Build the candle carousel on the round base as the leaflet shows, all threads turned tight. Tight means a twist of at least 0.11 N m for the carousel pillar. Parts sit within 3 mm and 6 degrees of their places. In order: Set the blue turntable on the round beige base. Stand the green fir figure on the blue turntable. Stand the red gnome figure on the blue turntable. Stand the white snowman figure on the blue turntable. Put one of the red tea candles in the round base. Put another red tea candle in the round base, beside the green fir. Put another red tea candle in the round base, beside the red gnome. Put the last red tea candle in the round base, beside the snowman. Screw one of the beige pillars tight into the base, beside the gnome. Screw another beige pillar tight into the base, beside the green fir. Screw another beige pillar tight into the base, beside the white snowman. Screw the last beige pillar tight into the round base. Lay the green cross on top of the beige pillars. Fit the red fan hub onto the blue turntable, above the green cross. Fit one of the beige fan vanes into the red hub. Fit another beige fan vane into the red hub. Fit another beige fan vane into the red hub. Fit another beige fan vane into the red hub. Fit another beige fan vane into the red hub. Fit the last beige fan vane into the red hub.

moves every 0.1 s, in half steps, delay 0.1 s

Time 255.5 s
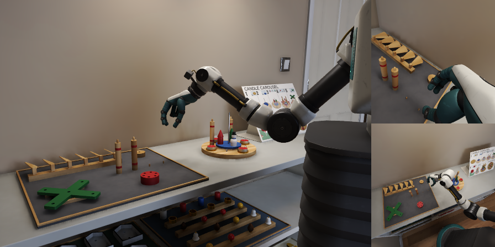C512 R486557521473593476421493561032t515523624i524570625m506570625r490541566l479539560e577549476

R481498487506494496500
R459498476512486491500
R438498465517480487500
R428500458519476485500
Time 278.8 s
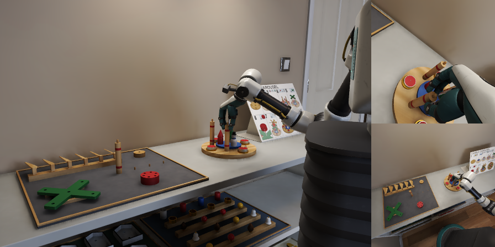C512 R543567549501600502439499579017t515530624i524563625m506563625r490540558l478541553e618557494

R500496494498390500500
R500496496498394500500
R498496498498396500500
R498494500498398500500
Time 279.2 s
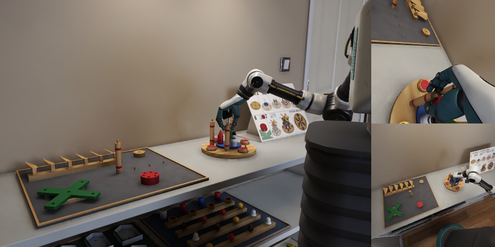C512 R544567549501600502401501516017t515531624i524563626m506563625r490540558l478541553e636542512

R498494500498396500500t500504500i499494500r500500508l501498507
R498496502498394500500
R498496498498404502500t500504500i500499500
R498496498498438502500t500503499i499498499m500498499
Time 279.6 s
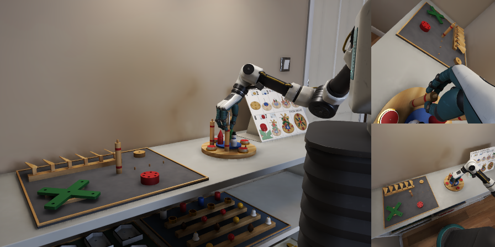C512 R543567549501600501415501448015t515533625i524561626m506563625r490540565l479539559e626536517

R500496496500476500500t501507498i499496498m500496499r500500498l500501498
Rt500509497i499495498m500496499r500500497l500500497
Rr500500497
Rt500506498i500496499r500500497l501500497
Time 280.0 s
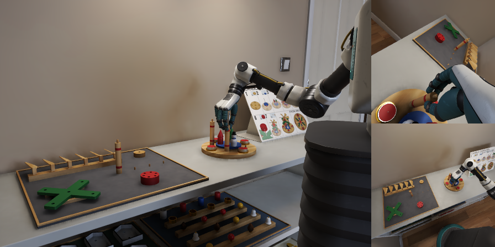C512 R543567549500600501425501433013t515533624i524561625m506561625r490540563l479539557e618536517

R500496498500528500500r500500497
R500496498500568500500t500506498r500500497l500501498
R504494498500596500500t500507498i499497499r500501498l500501498
R502494496500602502500
